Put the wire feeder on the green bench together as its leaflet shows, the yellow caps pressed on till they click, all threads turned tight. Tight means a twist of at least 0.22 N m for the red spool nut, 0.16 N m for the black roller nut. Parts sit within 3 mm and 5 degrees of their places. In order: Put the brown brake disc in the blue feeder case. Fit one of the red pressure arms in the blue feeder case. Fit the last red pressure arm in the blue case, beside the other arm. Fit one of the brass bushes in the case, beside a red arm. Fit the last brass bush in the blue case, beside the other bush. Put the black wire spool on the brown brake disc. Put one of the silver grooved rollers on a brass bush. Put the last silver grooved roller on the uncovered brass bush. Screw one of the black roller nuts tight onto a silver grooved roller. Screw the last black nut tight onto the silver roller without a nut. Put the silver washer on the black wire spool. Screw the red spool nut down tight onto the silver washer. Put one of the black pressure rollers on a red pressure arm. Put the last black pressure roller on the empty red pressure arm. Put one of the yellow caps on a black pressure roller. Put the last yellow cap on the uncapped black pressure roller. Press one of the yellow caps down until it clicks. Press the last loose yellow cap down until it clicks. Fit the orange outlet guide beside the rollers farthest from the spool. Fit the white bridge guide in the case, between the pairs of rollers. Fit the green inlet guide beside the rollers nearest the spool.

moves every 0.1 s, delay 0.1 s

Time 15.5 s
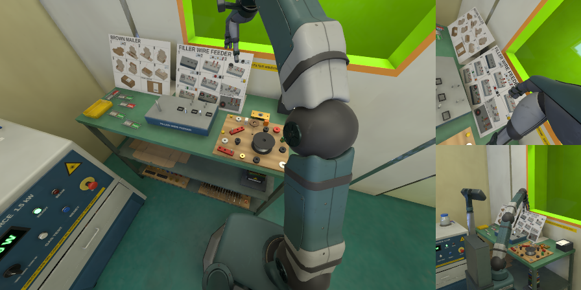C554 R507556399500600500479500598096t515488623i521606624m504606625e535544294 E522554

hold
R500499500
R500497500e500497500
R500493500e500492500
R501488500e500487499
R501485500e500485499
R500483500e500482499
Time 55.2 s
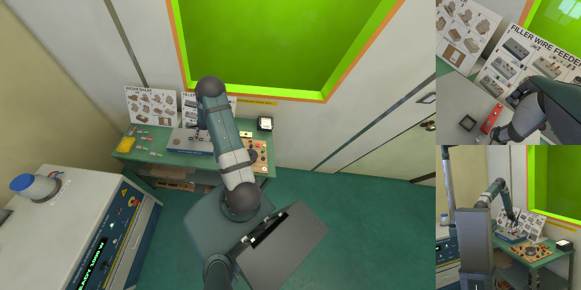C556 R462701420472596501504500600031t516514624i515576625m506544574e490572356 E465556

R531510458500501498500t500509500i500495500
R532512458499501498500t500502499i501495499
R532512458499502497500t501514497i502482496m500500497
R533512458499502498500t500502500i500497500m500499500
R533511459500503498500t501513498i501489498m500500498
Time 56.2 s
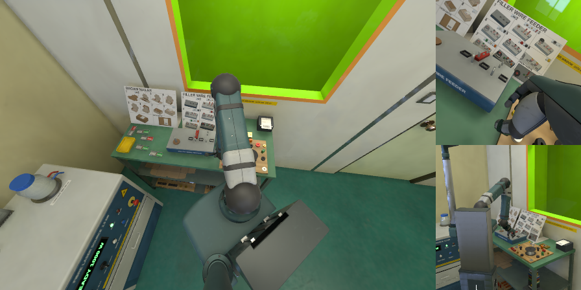C556 R493712379479598503513500599018t515524624i515570625m506544575e501573360 E465556

R531511461499506498500
R528510465499506498500
R520507476500504498500
R510503489500502499500
R503501497
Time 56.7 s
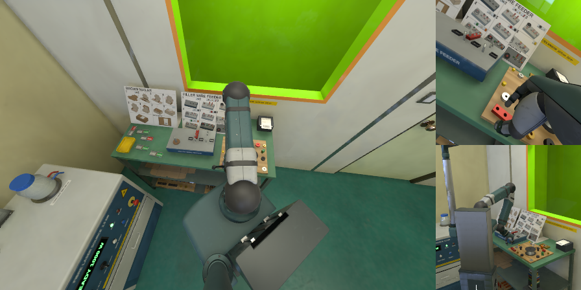C556 R505717362483598504522500598019t515523624i515570625m506544575e511584366 E465556

hold
hold
R510504510500504500500
R518509518500507500500
R518517518500506500500
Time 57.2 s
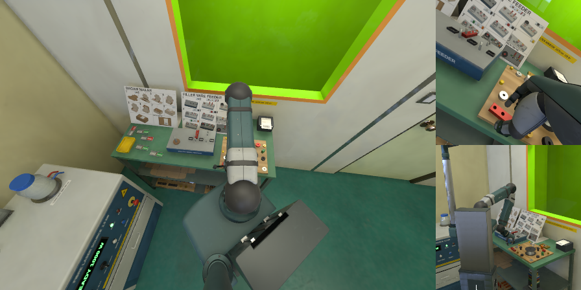C556 R509719365483598505527500596019t515523624i515570625m506544575e516585366 E465556

R512524512500504500500
R506526506
R503523501
R502513500
R501505500
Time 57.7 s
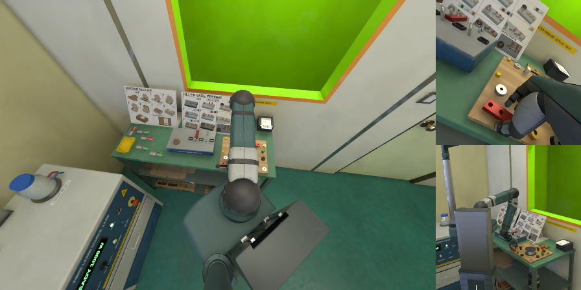C556 R512730368483598505530500595019t515523624i515570625m506544575e519596369 E465556

hold
hold
Rt500504500i500496500
hold
Rt500501500i500495500
Rt500499500i500495500
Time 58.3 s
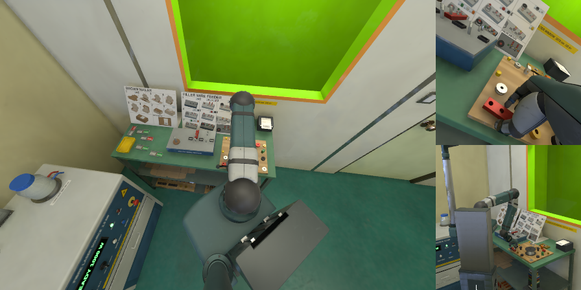C556 R513730368483598505530500595016t515524624i515567625m506544575e519596369 E465556

Ri500496500
Ri500495500
Ri500495500
Ri500494500
hold
Rt501504499i501495498m500500499
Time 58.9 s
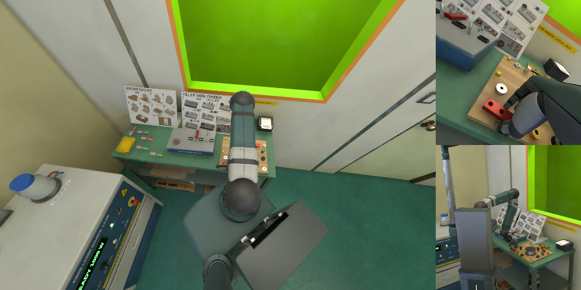C556 R513730368483598506530500595014t515523624i515562626m506544575e519596369 E465556

Rt500507499i501493497m500500497
Rt500508499i501493498
R500497500i501495499m500500497
R500485500m500500497
R499472501i501494498m500500497
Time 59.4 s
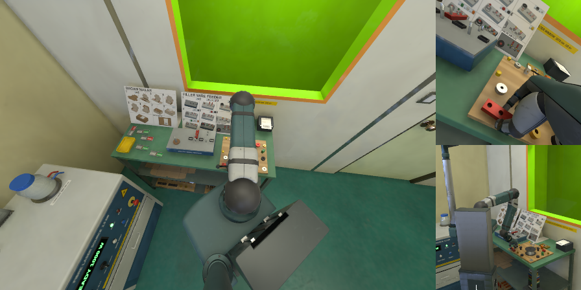C556 R513729368483598505530500595010t515526624i516559625m506544571e519594368 E465556

R492463507500497500500t501506499m500500497
R481462515500494500500m500500497
R466472527500489500500
R453483536500486500500m500500497
R446489541500485500500
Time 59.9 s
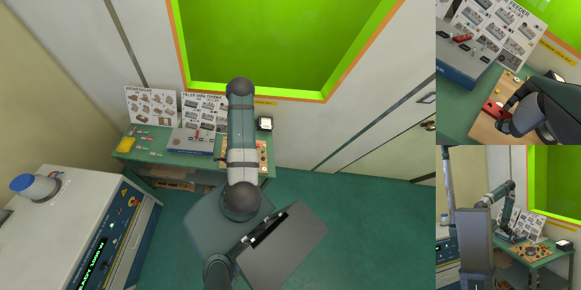C556 R503713376483598504519500598011t515525624i516558625m507544567e507574361 E465556

R445489542500486500500
R445489541500487500500
R445489541500489501500
R444489541500490501500
R444489541500491501500
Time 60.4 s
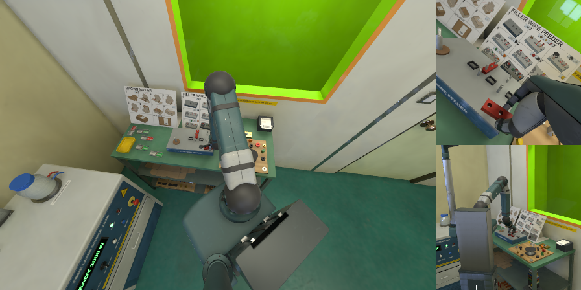C556 R476708397482598499497500600011t515525624i516558625m507544565e492569356 E465556

R445489541500491500500
R445490541501492500500
R446490541501493501500
R447492540500494501500
R455504534500495500500
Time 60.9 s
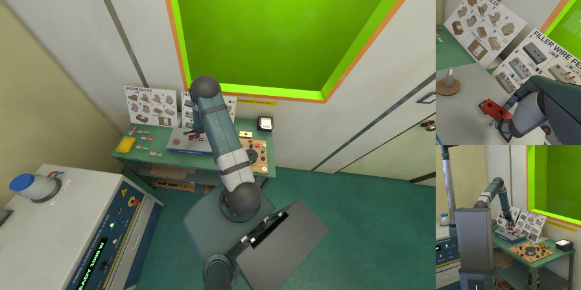C556 R451703417483598497483500599011t515525624i516558625m507544565e484573355 E465556

R465519526501496500500
R481532514
R493535505
R500528500
R501518499
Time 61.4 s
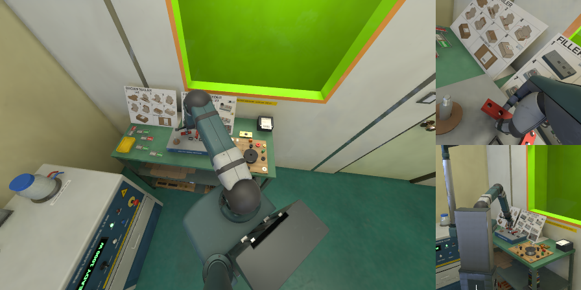C556 R436715428483598495478501597011t515525624i516558625m507544565e476591359 E465556

R501509499
hold
hold
Rt502507499i501495499m500501499
hold
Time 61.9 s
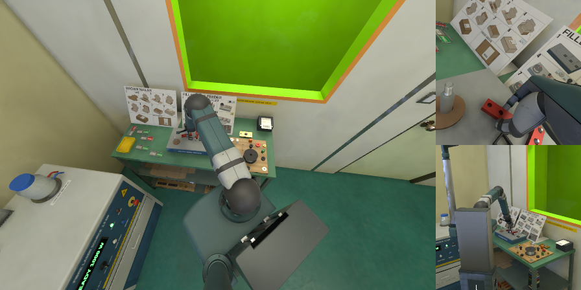C556 R436718428483598496478500597011t515525624i516558625m507544565e476592360 E465556

Rt500503499i500498499
Rt499499500i500499500m500499501
Rt499497500i499501500
Rt500495500i500503500
Rt500489500i500514499m500500502
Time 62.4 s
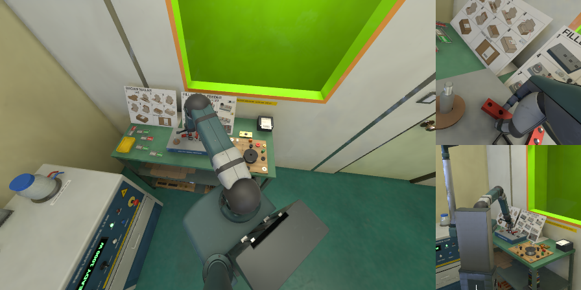C556 R436718428483598496478500598013t515524624i516560626m507544565e476592360 E465556

Rt500479500i500527500m500498504
Rt500472500i499531500m500498504
Rt500473498m500500506
Rt499479496
R501500500500500500500t497486496m499501504
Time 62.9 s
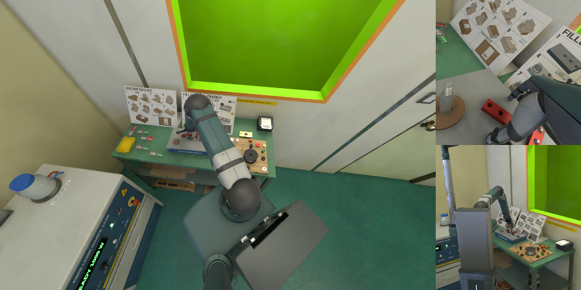C556 R436718428483598496478500598054t517497625i515592626m507542570e476592360 E465556

R500492500t499501500
R500480500t499511502m500500501
R499470495497497497500t500512503
R499469487491493491500t500508501
R498473479486488486500
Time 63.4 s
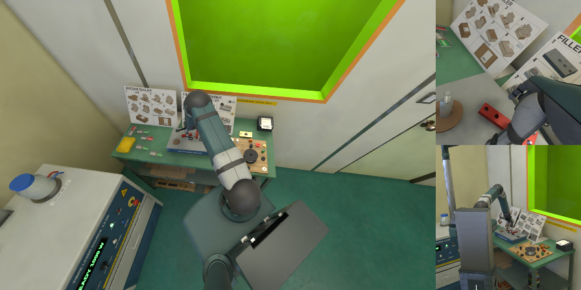C556 R436709426486599493476503597057t515496624i515594625m506543574e477583357 E465556

R497478473482485483500
R496481471480483483500
R496483471480482483500
R497486477484486487500
hold
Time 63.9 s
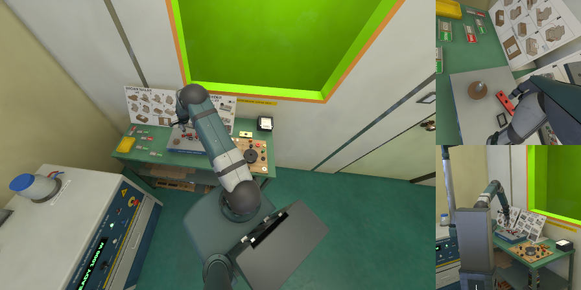C556 R436699412518592464457540581055t515498624i515594625m506543574e474578353 E465556

R500498497497498498500
hold
R500500500
R499509500
R498524500
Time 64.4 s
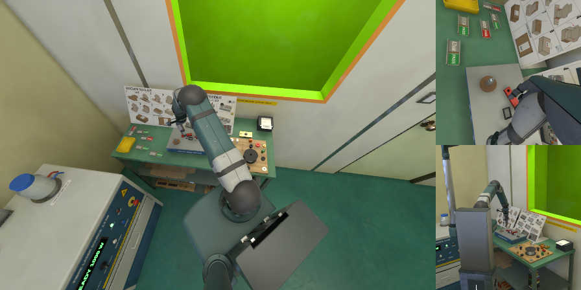C556 R436698410523589461455545577055t515498624i515594625m506543574e473580353 E465556

R498534501
R498535501
R498525503
R497512508
R496503513
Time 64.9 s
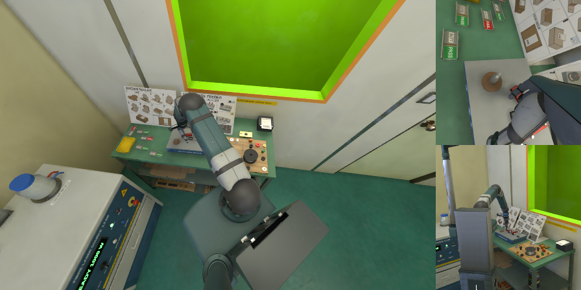C556 R435711411523589460456546577055t515498624i515594625m506543574e471590356 E465556

R496500514
R496500514500501500500
R497500514
R498500515500501500500
R499500516500501500500
